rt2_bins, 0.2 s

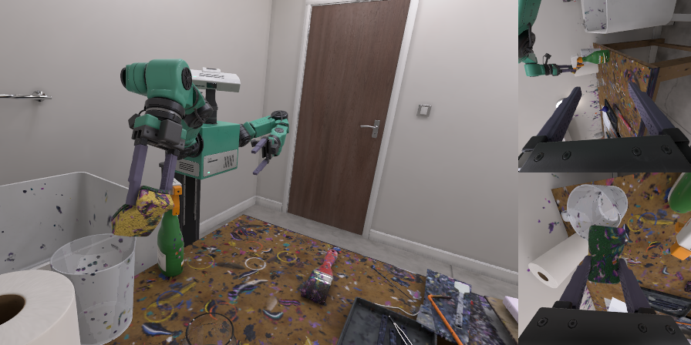R 466 -630 229, 22 -42 -88, 21 90 -38, 43. L 330 -61 173, 11 -94 -31, -4 31 -95, 80. Camera 838 -914 418, -48 83 -27, 85 52 8

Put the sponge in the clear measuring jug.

0 120 117 129 137 115 103 122 128 128 128 128 128 128 0
